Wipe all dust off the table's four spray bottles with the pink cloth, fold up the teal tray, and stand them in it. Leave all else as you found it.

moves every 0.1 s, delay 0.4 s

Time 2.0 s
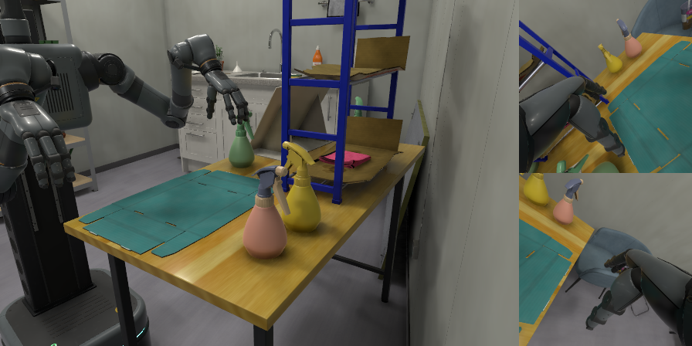C519 R397555415501600499574499433096t517487622i529606624m506607625r482607621e333580454 L470550516500600499426501567096t517513622i529394623m506393625r482393621e417562591

hold
R500498500 L500498500
R500494500e500494500 L500494500e500494500
R500488500e499488500 L500488500e499488500
R500483500e499482501 L499483500e499482500
R499478500e501479500 L499478500e501479500
R499474500e504477498 L500473500e503477499
R500475500e503478498 L500475500e502478499
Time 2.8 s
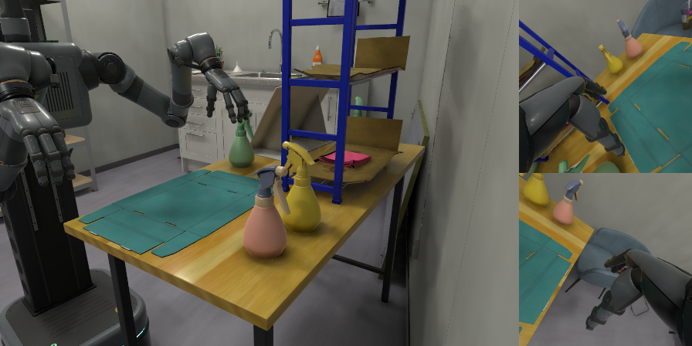C519 R397552415501600499574499433096t517487622i529606624m506607625r482607621e333577453 L470547516500600499426501567096t517513622i529394623m506393625r482393621e417559591

R500477500e501478499 L500478500e501479499
R500479500e500479500 L500479500e500479500
R500479500e500479500 L500478500e500479500
R500481500e499480501 L500480500e499480501
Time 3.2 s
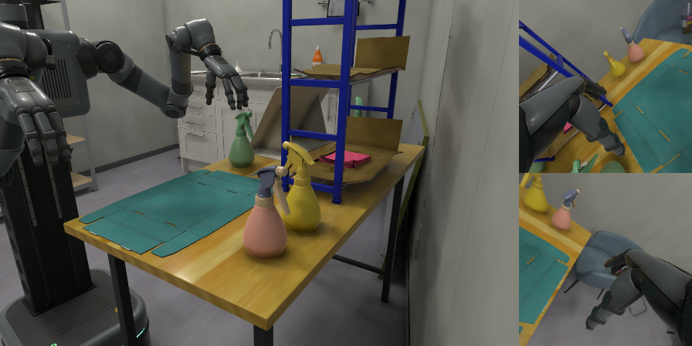C519 R397543416501600499574499433096t517487622i529606624m506607625r482607621e334570453 L470538516500600499426501567096t517513622i529394623m506393625r482393621e418552591

R500480500e499480500 L500480500e499480501
R499480500e500480500 L500480500e500480500
R499479500e500479500 L500479500e500479500
R500480500e500479500 L499480500e499479500
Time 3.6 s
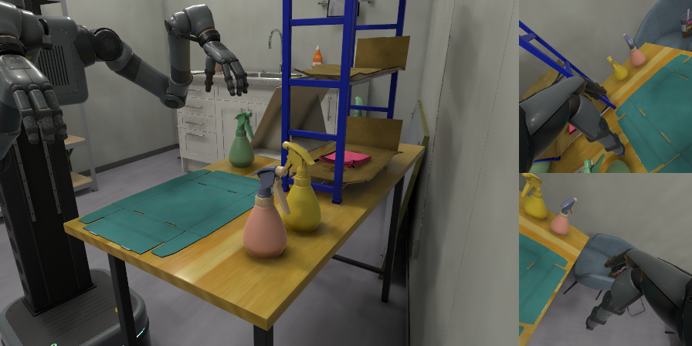C519 R397534416501600499574499433096t517487622i529606624m506607625r482607621e334561453 L470529516500600499426501567096t517513622i529394623m506393625r482393621e418543590

R500479500e500479500 L499479500e500479500
R500480500e500480500 L500480500e500480500
R500481500e499481500 L500481500e500480500
R500481500e499481500 L500481500e499480500
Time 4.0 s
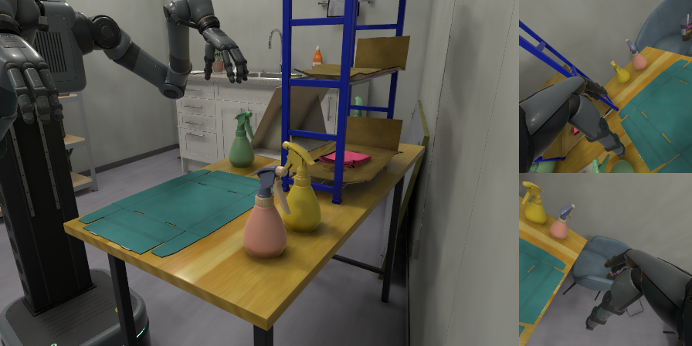C519 R397524416501600499574499433096t517487622i529606624m506607625r482607621e334550453 L470519516500600499426501567096t517513622i529394623m506393625r482393621e418531591

R500480500e499480501 L500480500e499480500
R499483500e498481502 L500483500e498481501
R500487500e496485502 L500487500e496484502
R500493500e497491501 L499493500e497491501
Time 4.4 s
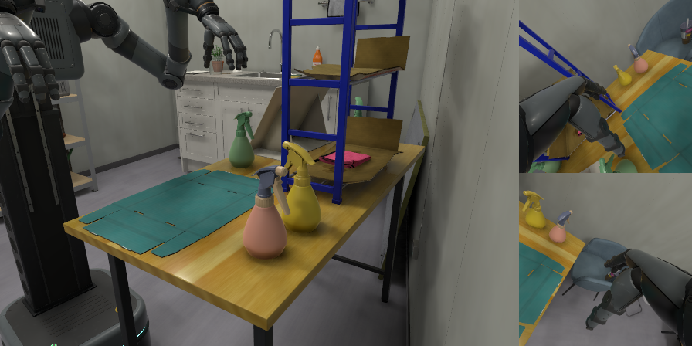C519 R397515416501600499574499433096t517487622i529606624m506607625r482607621e334541453 L470510516500600499426501567096t517513622i529394623m506393625r482393621e418523591

hold
hold
hold
hold
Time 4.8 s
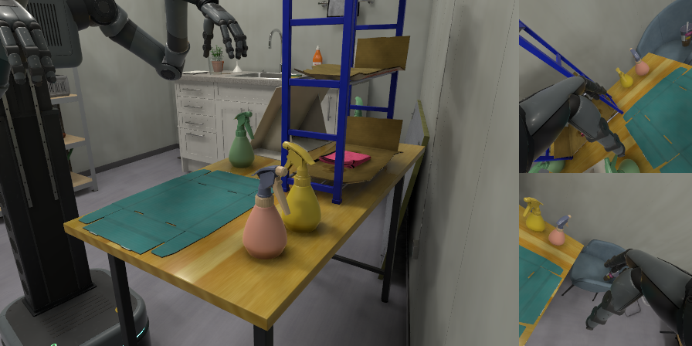C519 R397509416501600499574499433096t517487622i529606623m506607625r482607621e333535454 L470505516500600499426501567096t517513622i529394623m506393625r482393621e417517591

hold
B500500502
B500500507
B501500514
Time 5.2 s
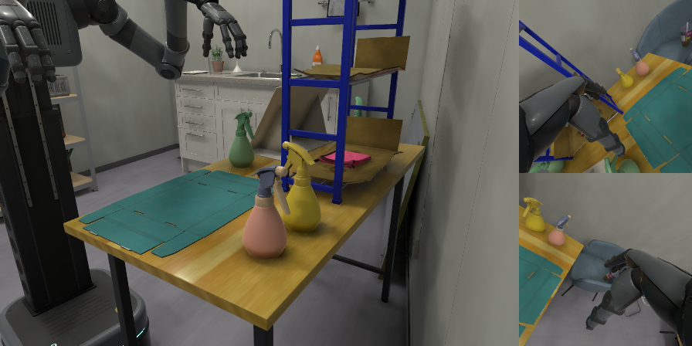C519 R397510415501600499574499433096t517487622i529606623m506607625r482607621e333534454 L470505516500600499426501567096t517513622i529394623m506393625r482393621e417516591

B501500523
L501500501 B501500530
R501500501 B502500536
L500500502 B502500541
B502500548
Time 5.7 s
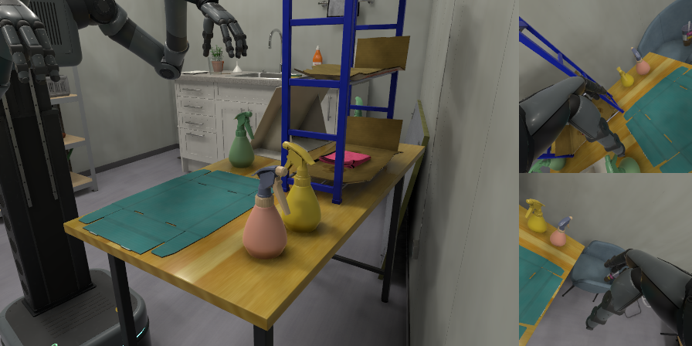C519 R399509417501600500575499434096t517487622i529606623m506607625r482607621e334534454 L470505519500600499425501566096t517513622i529394623m506393625r482393621e416516593

B502500554
R500499501 B503500559
B503500563
B503500568
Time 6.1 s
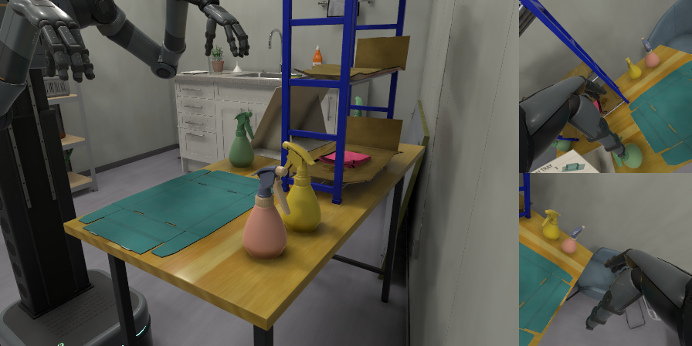C519 R412510426501600500583499444096t517487622i529606623m506607625r482607621e344534456 L470505536500600500417501556096t517513622i529394623m506393625r482393621e406516605

B504500573
L499499501 B504500577
B504500579
B504500582
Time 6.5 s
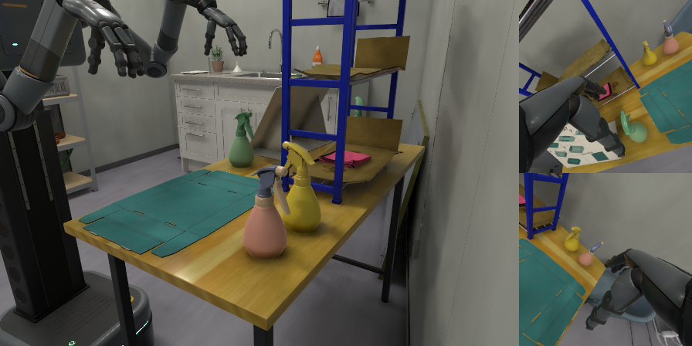C519 R427509441501600500590499457096t517487622i529606623m506607625r482607621e354534459 L467505558500600500410501543096t517513622i529394623m506393625r482393621e395516615

B504500584
B504500585
B504500586
B504500587
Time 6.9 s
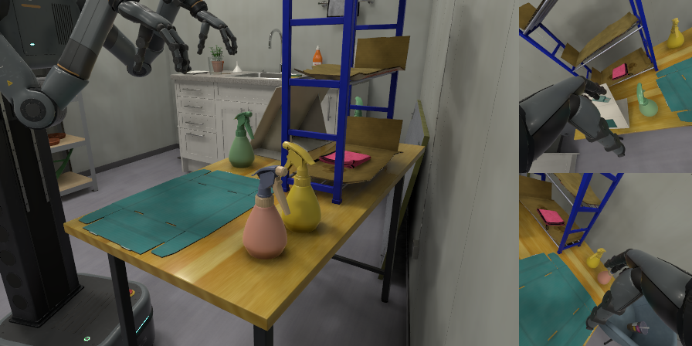C519 R446510469501600500598499482096t517487622i529606623m506607625r482607621e373534469 L455505593500600500402501519096t517513622i529394623m506393625r482393621e368516630

R500500501 B504500585
B504500585
B504500582
R499499499 B504500580
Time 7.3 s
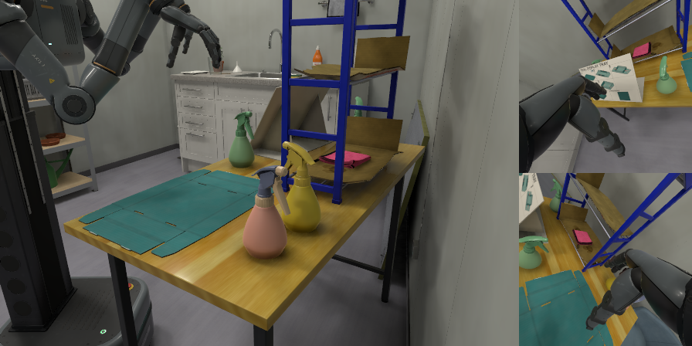C519 R457509497501600500600499504096t517487622i529606623m506607625r482607621e384534479 L438505620501600500400501497096t517513622i529394623m506393625r482393621e348516636

B504500577
B503500575
B503500570
B503500566
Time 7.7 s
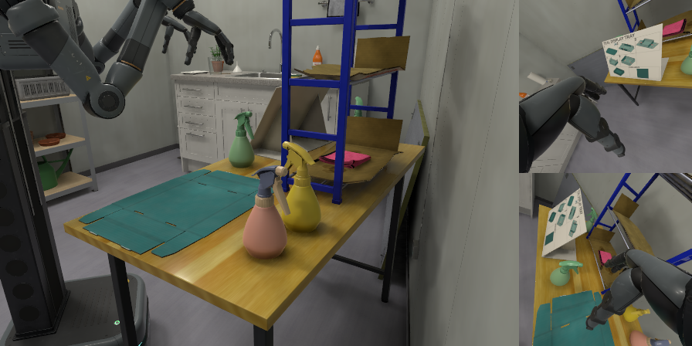C519 R460510535501600500595499531096t517487622i529606623m506607625r482607621e396534499 L408505647501600500405501469096t517513622i529394623m506393625r482393621e314516638

B503500560
B503500554
R501500499 L501500499 B503500548
B502500541
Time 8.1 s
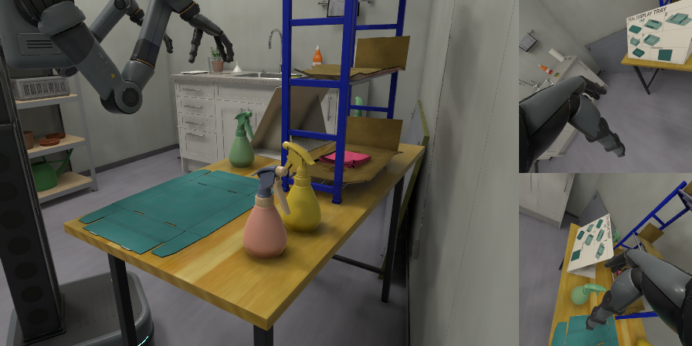C519 R457509560501600500587499549096t517487622i529606623m506607625r482607621e400534511 L384505661501600500413501451096t517513622i529394623m506393625r482393621e297516634

B502500536
R500500499 B502500529
B501500522
R501500499 L502500500 B500500515
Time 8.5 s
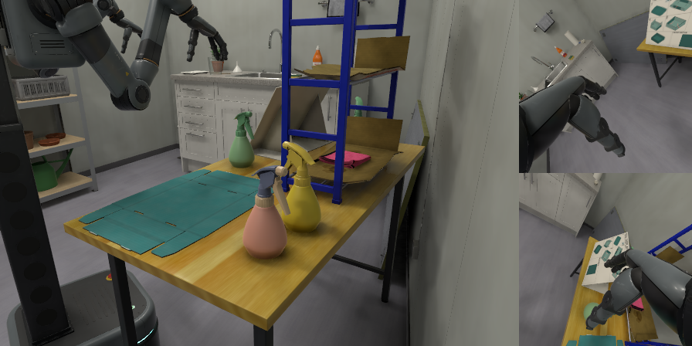C519 R449509583501600500577499564096t517487622i529606623m506607625r482607621e403534526 L360505669501600500423501436096t517513622i529394623m506393625r482393621e277516626

R501500498 L502499499 B500500508
L501499499 B503500502
B510500499
B520500499
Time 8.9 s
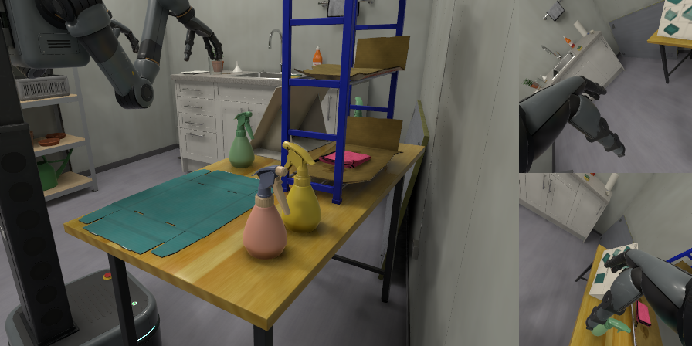C519 R444509593501600501571499570096t517487622i529606623m506607625r482607621e403534531 L348505671501600500428501430096t517513622i529394623m506393625r482393621e270516622

B530500500
B540500500
B548500501
B554500501
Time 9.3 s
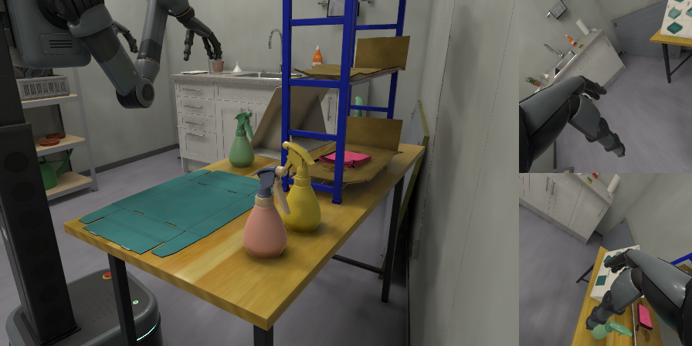C519 R445509594501600501571499571096t517487622i529606623m506607625r482607621e404534532 L348504672501600501429501430096t517513622i529394623m506393625r482393621e271516624

B561500501
B565500500
B568500500
B569500500
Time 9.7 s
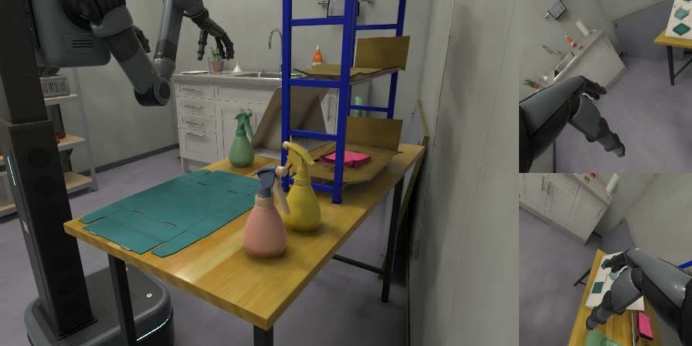C519 R459509608501600501571499571096t517487622i529606623m506607625r482607621e420534548 L362505686501600500429501430096t517513622i529394623m506393625r482393621e287516639

B567500500
B565500499
B561500499
B554500499
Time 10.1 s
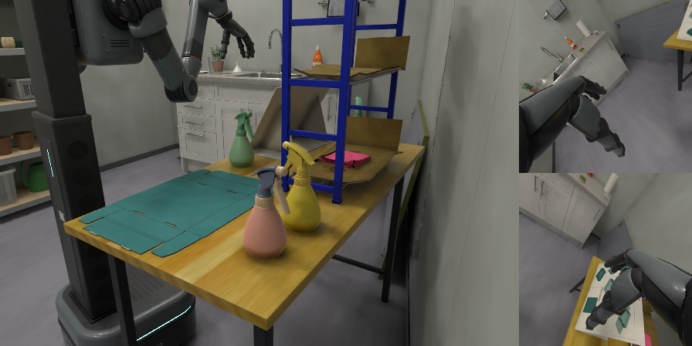C519 R479510628501600501571499571096t517487622i529606623m506607625r482607621e440534568 L383505706501600500429501430096t517513622i529394623m506393625r482393621e308516660

B548500500
B539500500
B530500500
B519500500
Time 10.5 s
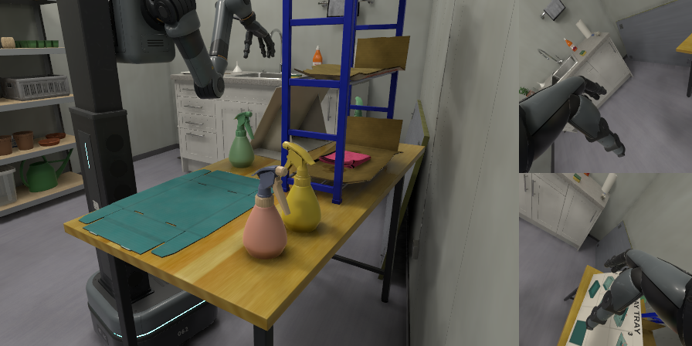C519 R497510645500600500571499570096t517487622i529606623m506607625r482607621e455534582 L400505723500600500429500430096t517513622i529394623m506393625r482393621e322516674

B509500500
hold
hold
hold
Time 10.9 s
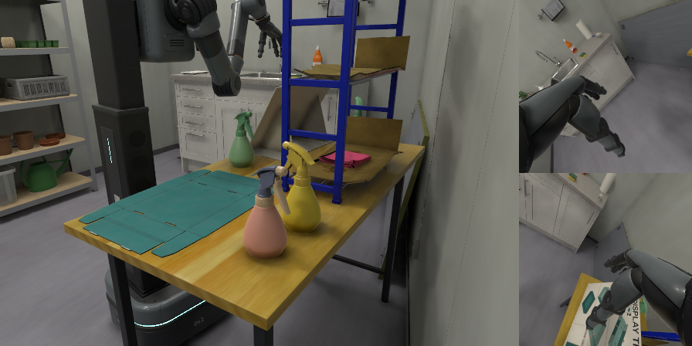C519 R510510658500600500571500570096t517487622i529606623m506607625r482607621e469534596 L414505736500600500429500430096t517513622i529394623m506393625r482393621e336516688

hold
hold
hold
hold
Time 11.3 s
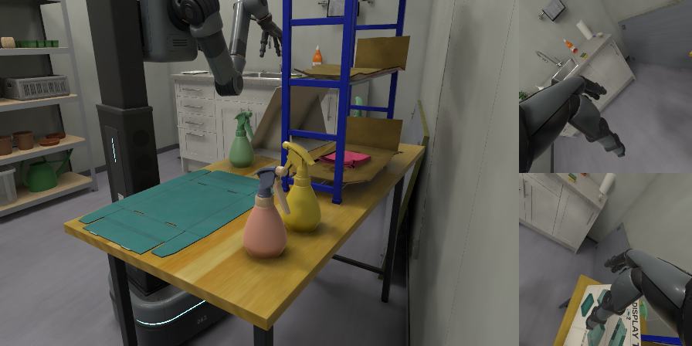C519 R510509658501600501571499571096t517487622i529606623m506607625r482607621e469534596 L414505736501600500429501430096t517513622i529394623m506393625r482393621e336516688

R511499499502505500500t500501501i500499501m500498500r500498500e508500496
R525498498505511500500t500507502i499493501m500493500r501493500e518499491
R540498498508518501500t500511502i499489501m500488500r501488500e528497485
R550497498511523501500t500514501i499486500m500488500r501489500e534494481
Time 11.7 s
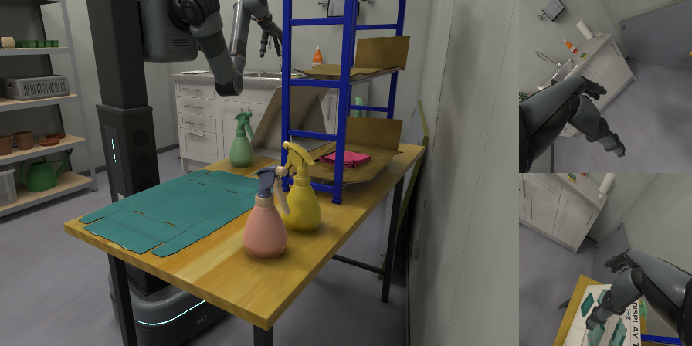C519 R511510658501600501571499570096t517487622i529606623m506607625r482607621e469534596 L414505737501600500429501430096t517513622i529394623m506393625r482393621e337516688

R555497497512525501500t500513500i499489500m500488500r501489500e536491479
R555496497512525501500t500502500i500498500m500499500r501494500e533489480
R554496498512525501500t500515500i499491501m500494500r500495500e523489491
R554497498512526500500t500502500i500498500m500496500
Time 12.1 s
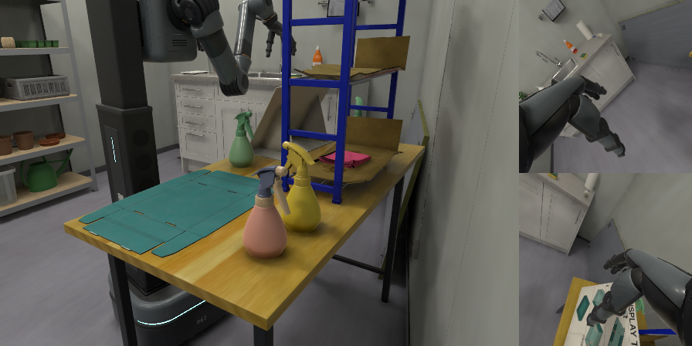C519 R523509658500600509584495555085t517496624i528596625m506598625r483597621e480533591 L414505737501600500429501430096t517513622i529394623m506393625r482393621e337516688

R554498498511525500500t500512500i500493500m500496500
R552499496510523500500t500496500i500502500
R548505490506519501500i500502500e506492508
R542512483501514501500t500494499
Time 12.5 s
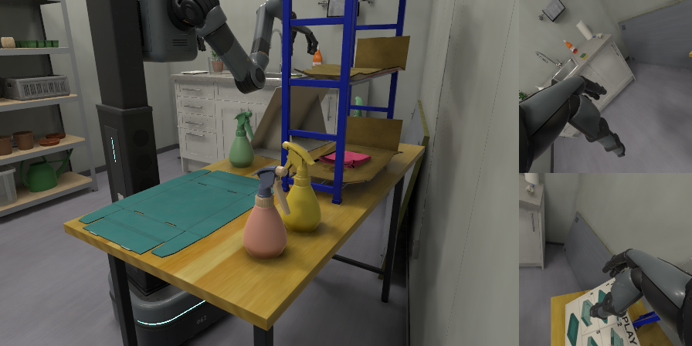C519 R547507658504597526598491518063t517509624i527586625m506590625r484589621e491528587 L414505736501600500429501430096t517513622i529394623m506393625r482393621e337516688

R534520475495507501500
R529527468491501502500
R526531465489498504500
R525532464488497504500
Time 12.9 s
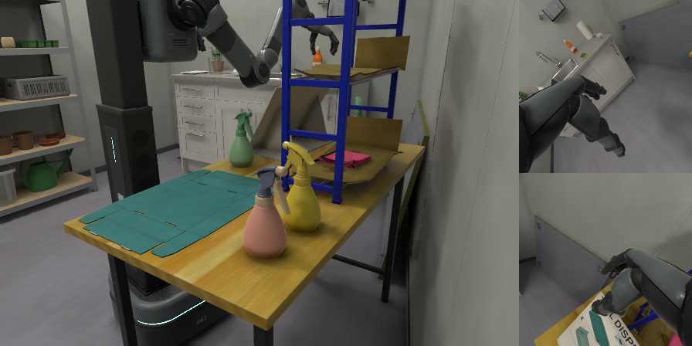C519 R567507656511593534599492489061t517509624i527586625m506588625r484588621e493525590 L414505737501600500429501430096t517513622i529394623m506393625r482393621e337516688

R525532464487497503500
R525532464487497503500
R525532465488497504500
R524531465488498504500
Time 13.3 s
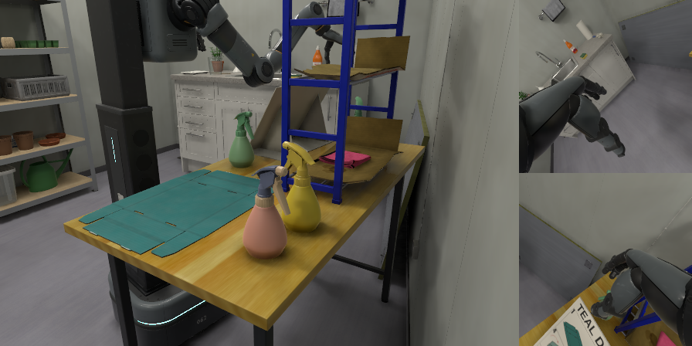C519 R582519642508598521599495486065t517506623i527587625m506588625r484588621e498524583 L414505736501600500429501430096t517513622i529394623m506393625r482393621e337516688

R520525472490498503500
R514518480493498501500
R507509490496499500500
hold
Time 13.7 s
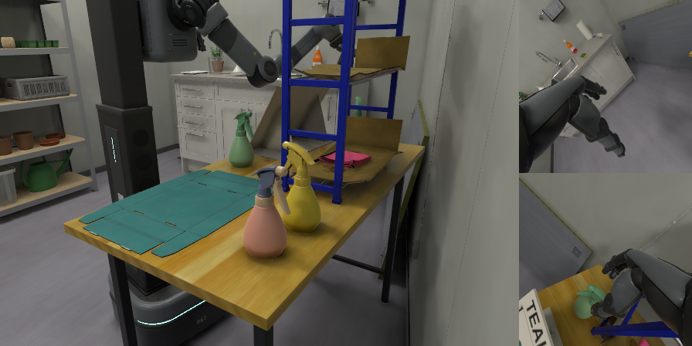C519 R593534626502600502600499491065t517506623i527587625m506588625r484588621e502523576 L414505736501600500429501430096t517513622i529394623m506393625r482393621e337516688

hold
R499499500
Re502499495
Re507495485
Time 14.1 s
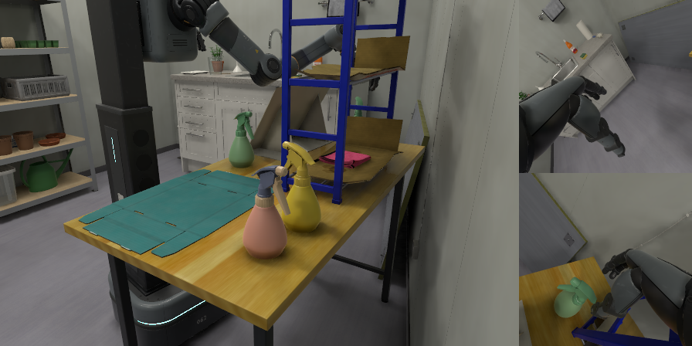C519 R598540618499600493600500493065t517506623i527587625m506588625r484588621e503522574 L414505736501600500429501430096t517513622i529394623m506393625r482393621e337516688

R501499500e513489476
Re515484472
Re515481472
Re513480474
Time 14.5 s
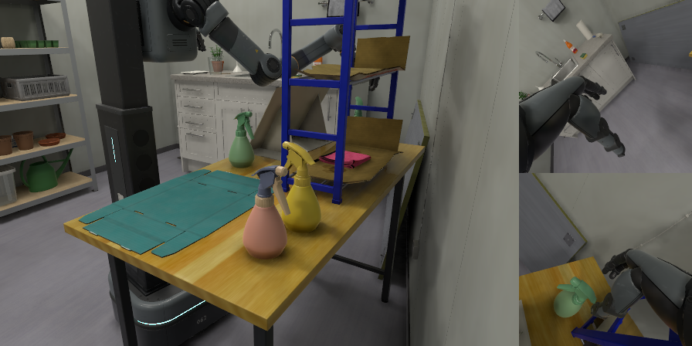C519 R598540618500600493600500493065t517506623i527587625m506588625r484588621e504521571 L414505736501600500429501430096t517513622i529394623m506393625r482393621e337516688

R499500500e514477476
Re513475478
Re512474481
R500500499
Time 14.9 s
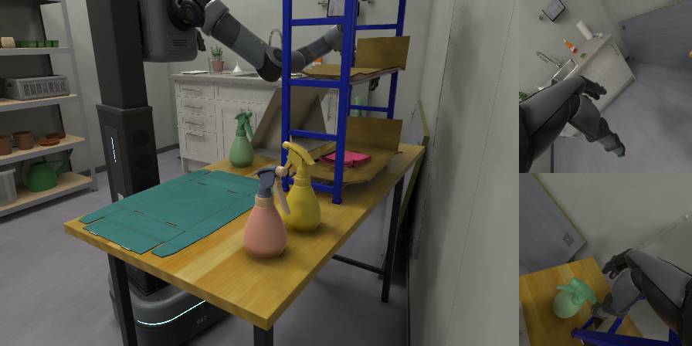C519 R598540618500600492600499493065t517506623i527587625m506588625r484588621e511513560 L414505736501600500429501430096t517513622i529394623m506393625r482393621e337516688

hold
Re501497498
hold
hold
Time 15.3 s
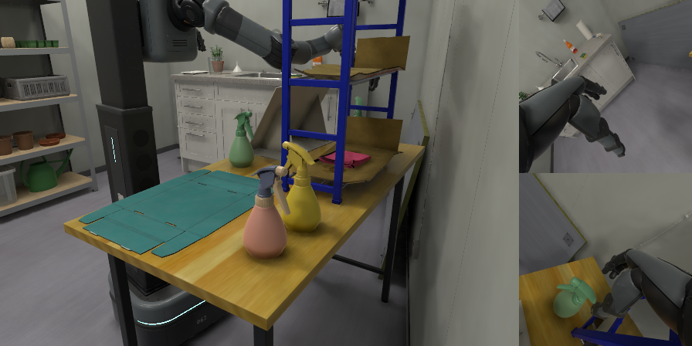C519 R598540618500600492600499493065t517506623i527587625m506588625r484588621e515505553 L414505736501600500429501430096t517513622i529394623m506393625r482393621e337516688

R501510500t500505500i500497500m500496500r500496500
R501521499500499500500t500507500i500496500m500495500r500495500
R501529499i500496500m500495500r500495500
R501530499t500505500i500496500m500495500r500495500
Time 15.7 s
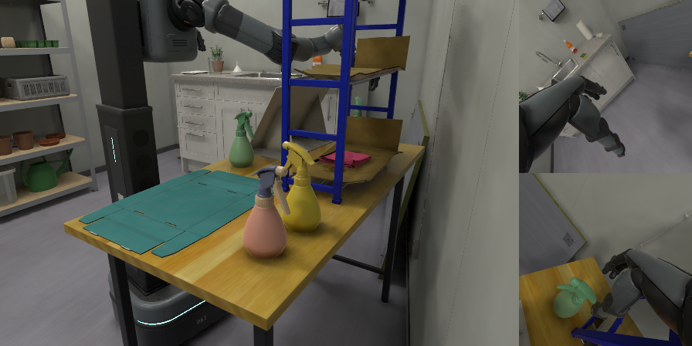C519 R598540618500600493600500493065t517506623i527587625m506588625r484588621e516503552 L414505736501600500429501430096t517513622i529394623m506393625r482393621e337516688

R500527500t500504500i500496500m500495500r500495500
R500522499501500500500t500504500i500495500m500495500r500495500
R500517500t500503500i500495500m500495500r500495500
R500512500500500500500t500504500i500495500m500495500r500495500
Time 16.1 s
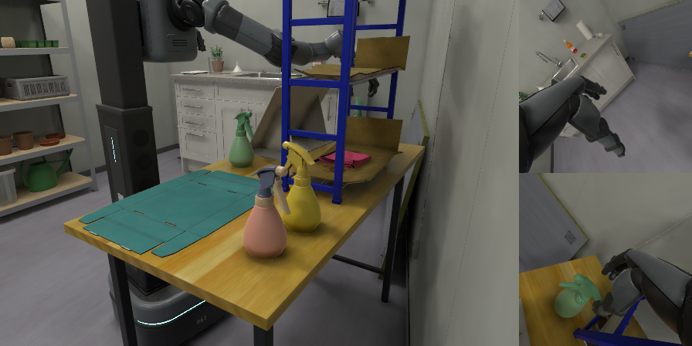C519 R599549618500600493600500494054t517512623i527583625m506583625r484583621e514507553 L414505736501600500429501430096t517513622i529394623m506393625r482393621e337516688

R500506500i499495500m500495500r500495500
Rt500503500i499494500m500495500r500495500
Rt500503500i499494500m500495500r500495500
Rt500504500i499494500m500495500r500495500
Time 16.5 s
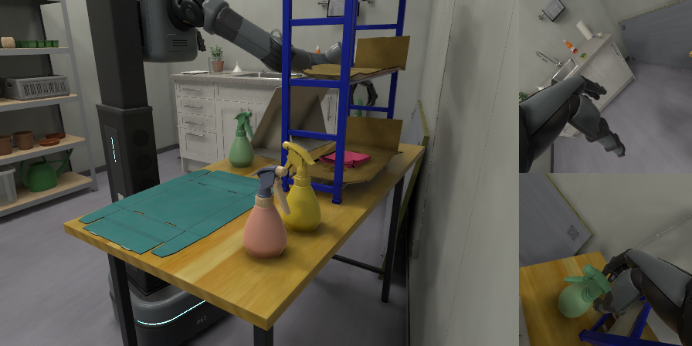C519 R599558618499600493600500494045t517516623i526578625m506577625r485577621e513509554 L414505736501600500429501430096t517513622i529394623m506393625r482393621e337516688

Rt500504500i499494500m500495500r500495500
Rt500504500i499494500m500495500r500495500
Rt500504500i499494500m500495500r500495500
Rt500504500i499494500m500495500r500495500
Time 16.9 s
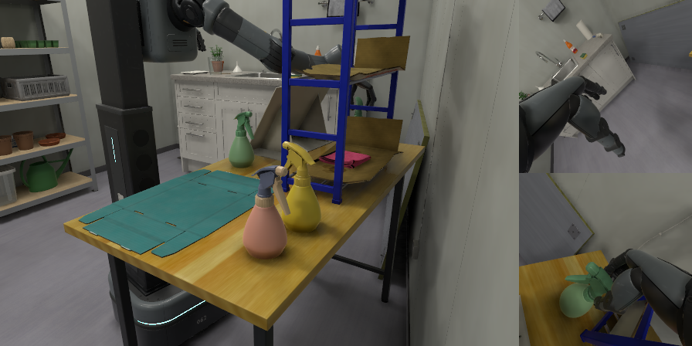C519 R599559618500600493600500494033t517520623i526570625m506570625r485570621e513509554 L414505736501600500429501430096t517513622i529394623m506393625r482393621e337516688

Rt500504500i499493500m500495500r500495500
Rt500504500i499493499m500495499r500494500
Rt500504500i499493499m500494500r501494500
Rt500499500i500498499m500495500r501494500
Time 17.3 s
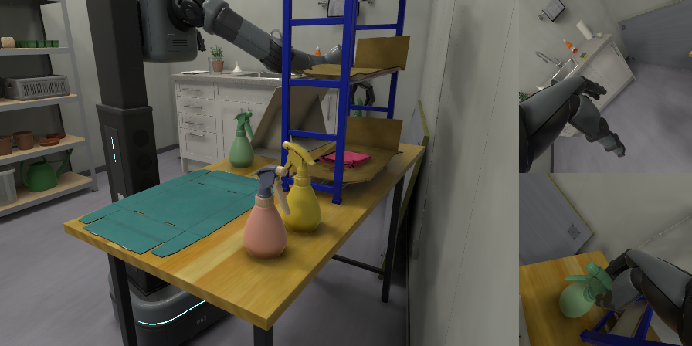C519 R599559618500600493600500494022t517525623i525563625m506564625r486564621e513509554 L414505736501600500429501430096t517513622i529394623m506393625r482393621e337516688

Rm500495500r500499500
Rm500495500
Rt501516496i499492497m500497498r500497499
Rt502529490i499485494m500495496r500495498
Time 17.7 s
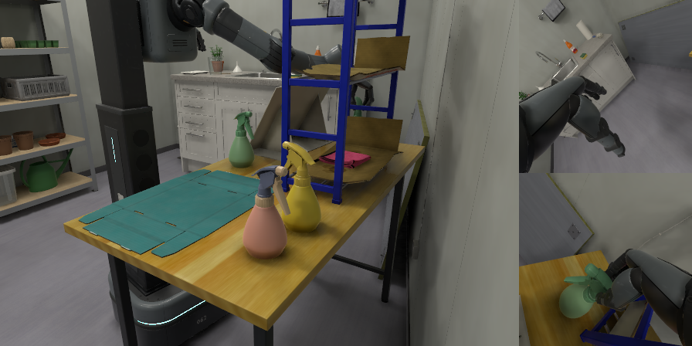C519 R599559618500600493600500494014t517527624i524557625m506558624r486558621e513509554 L414505736501600500429501430096t517513622i529394623m506393625r482393621e337516688

R500498500t504538485i498479491m500493495r500494497
R500488500t504535485r500494497
R500476500i498478490
R500461501500499500500i498477489
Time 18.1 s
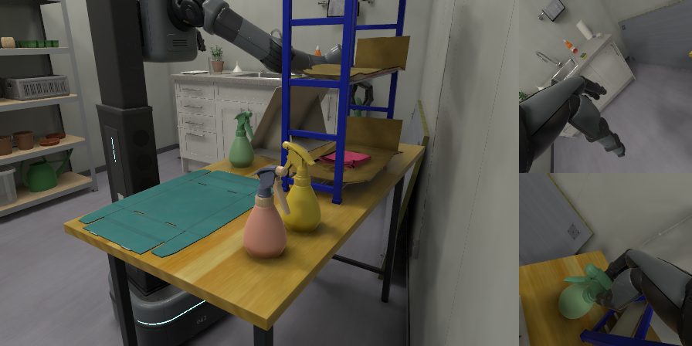C519 R599559618500600493600500494010t517528623i524557624m506553624r487556621e513509554 L414505736501600500429501430096t517513622i529394623m506393625r482393621e337516688

R501451503499498501500e510481499
R504448509497495502500
R507450515495490503500
R511452521493485505500
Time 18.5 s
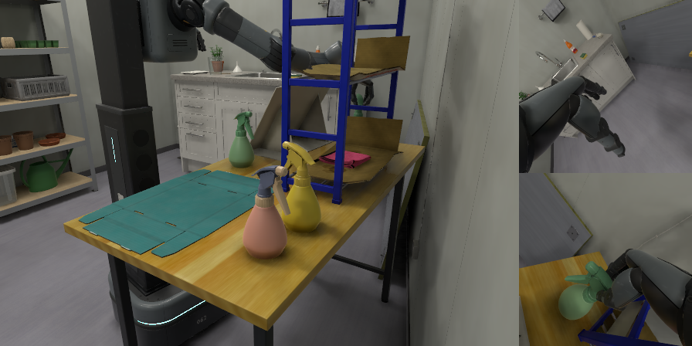C519 R599553618500600493600500494008t517530623i524557625m506553623r487556621e514507553 L414505736501600500429501430096t517513622i529394623m506393625r482393621e337516688

R512454526491482505500
R507455529491481502500
R500456528494481497500
R489458526498482488500
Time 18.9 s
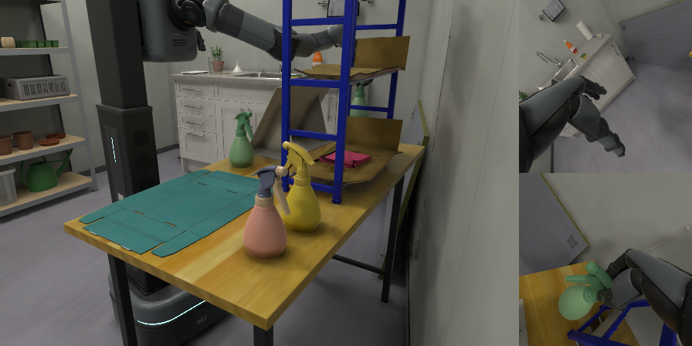C519 R601531622498599487600503505008t517530623i524557625m506553623r487556621e519497560 L414505736501600500429501430096t517513622i529394623m506393625r482393621e337516688

R479458523502483480500
R472460522506483475500e498504466
R468461521508483473500
R466463522508484472500
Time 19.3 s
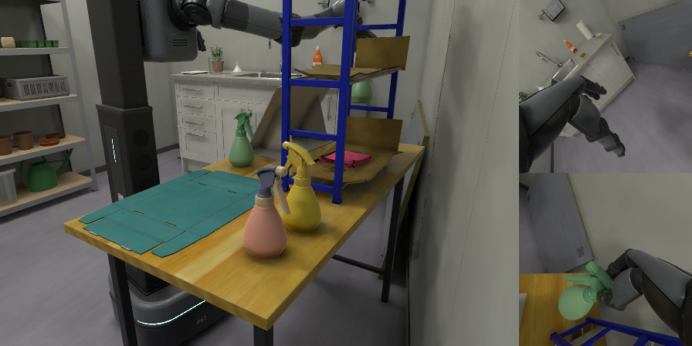C519 R603511634503597476595504532008t517530623i524557625m506553623r487556621e522488568 L414505737501600500429500430096t517513622i529394623m506393625r482393621e336516688

R466464522508484473500
R465469520507485478500
R463475517506487484500
R459485513504491495500e498500492
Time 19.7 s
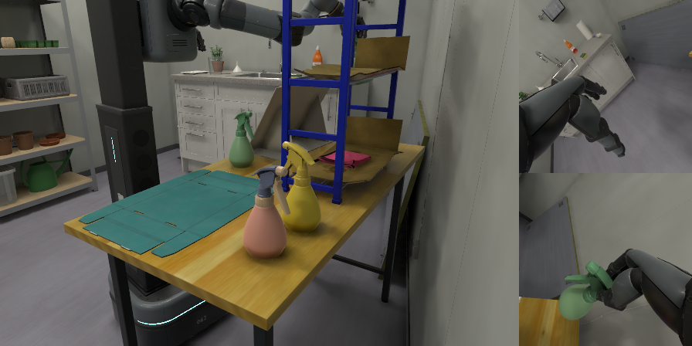C519 R592494643544589490578467553008t517531623i524557625m506553623r487556621e521490554 L414505736501600500429501430096t517513622i529394623m506393625r482393621e337516688

R455495509501494506500
R452501506498497514500
R450506504497498519500
R450508504496499521500
